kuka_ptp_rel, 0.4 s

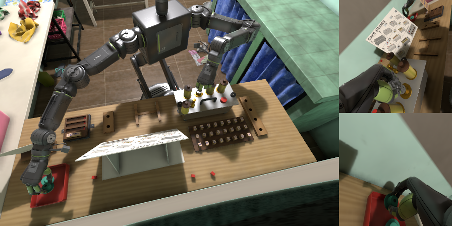R joints 83 78 -97 35 104 -19 -6, 467 -848 894, 31 -29 -91, 68 -59 42, 23, tips 15 25 124, 24 63 125, 6 63 126, -10 43 56, -22 42 51. L joints 93 33 -77 113 -97 68 -155, 419 -5 970, -1 0 -100, -52 85 0, 3, tips 15 -37 124, 24 -54 125, 6 -57 125, -10 -42 57, -22 -41 52. Torso joints 326. Base. Camera 774 -417 1645, -40 25 -88, 52 86 1

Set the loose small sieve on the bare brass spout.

R: GRIP(8.8)
L: PTP_REL {A1 -0.37, A2 0.02, A3 -0.23, A4 0.16, A5 -0.49, A6 -0.26, A7 0.11}
L: GRIP(0.0)
